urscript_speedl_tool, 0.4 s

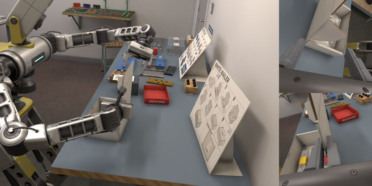R -35 516 996, 14 20 97, 99 1 -15, 8. L 2 462 1238, -29 69 -66, -94 -32 9, 77. Base. Camera 677, 3 43 90, 100 -7 0

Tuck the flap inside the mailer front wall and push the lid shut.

speedl(in_tool([-0.013, -0.070, 0.003, -0.16, 0.01, -0.81]), a=5) # right
rq_move(243) # right
speedl(in_tool([-0.010, 0.074, -0.058, 0.33, -0.64, 0.25]), a=5) # left
rq_move(76) # left
set_base([0.000, 0.000, 0.000])
